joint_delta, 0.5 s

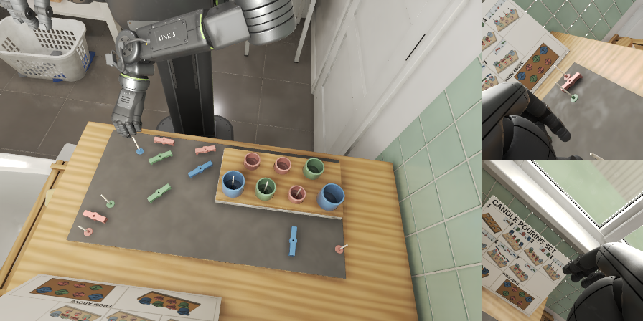R joints 162 5 -126 71 123 -81 61, 492 -28 508, 10 -5 -99, 97 -24 11, 81, tips 13 -10 103, 18 89 104, 3 90 105, -11 90 102, -24 88 86. L joints 114 9 -112 123 57 -68 106, 410 -73 121, 6 -1 -100, -94 34 -6, 9, tips 12 -24 104, 13 -54 105, 6 -37 62, -8 -34 55, -18 -33 50. Torso joints 705. Base. Camera 822 157 713, -48 7 -87, 3 100 6

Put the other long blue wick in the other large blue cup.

R500500500499500500499500 L487485488493479506518501t500501500i500500500m500500499l501500500 B500500500
